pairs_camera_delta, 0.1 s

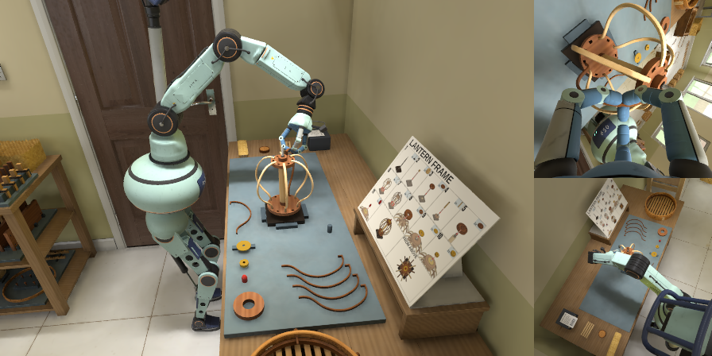R 90 -94 1305, -32 94 -10, -73 -31 -60, 5, tips 0 -10 131, 7 3 131, -12 7 132. Base. Camera 851, -5 -85 -52

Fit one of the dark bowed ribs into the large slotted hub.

position x=+1 y=+0 z=+0 rotation rx=-0.5 ry=+0.2 rz=-0.4 grip=-5 thumb thumb_x=+0 thumb_y=+4 thumb_z=-3 index index_x=-5 index_y=+3 index_z=-1 middle middle_x=+13 middle_y=-7 middle_z=-11
